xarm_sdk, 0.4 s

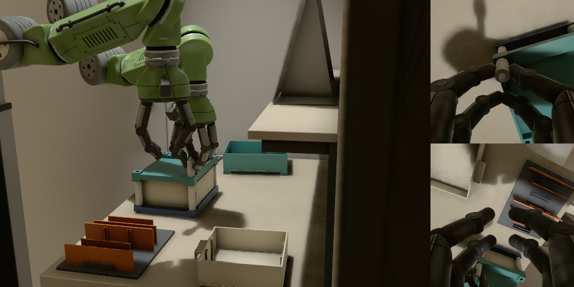R 497 -213 212, 0 0 -100, -92 -40 0, 14, tips 18 -15 147, 18 15 147, -18 15 146, -18 -15 147. L 493 -5 127, 0 -1 -100, -93 37 0, 9, tips 19 12 145, 18 -13 145, -18 -4 146, -18 5 146. Base. Camera 795 -1053 447, -23 94 -25, 97 23 -2
right.set_servo_cartesian([497.2, -212.9, 211.8, 179.8, 0.1, -66.4])
right.set_gripper_position(97)
right.move_thumb(18.4, -15.4, 146.6)
right.move_index(18.4, 15.1, 146.6)
right.move_middle(-18.4, 15.2, 146.4)
right.move_ring(-18.4, -15.2, 146.6)
left.set_servo_cartesian([493.3, -5.1, 126.7, 179.9, -0.4, -111.8])
left.set_gripper_position(61)
left.move_thumb(18.8, 12.2, 145.1)
left.move_index(18.4, -12.9, 145.1)
left.move_middle(-18.4, -4.4, 146.2)
left.move_ring(-18.4, 4.9, 145.9)
base.move(0.0, 0.0, 0.0)

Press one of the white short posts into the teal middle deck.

right.set_servo_cartesian([496.0, -213.0, 212.6, 179.9, 0.0, -66.4])
right.set_gripper_position(102)
right.move_thumb(18.4, -15.3, 146.6)
right.move_index(18.4, 16.0, 146.8)
right.move_middle(-18.4, 15.1, 146.5)
right.move_ring(-18.4, -15.6, 146.7)
left.set_servo_cartesian([492.5, -4.6, 132.1, 179.9, 0.0, -111.8])
left.set_gripper_position(0)
left.move_thumb(18.7, -12.0, 132.2)
left.move_index(18.4, 22.5, 123.8)
left.move_middle(-18.4, 32.7, 118.6)
left.move_ring(-18.4, -31.3, 119.4)
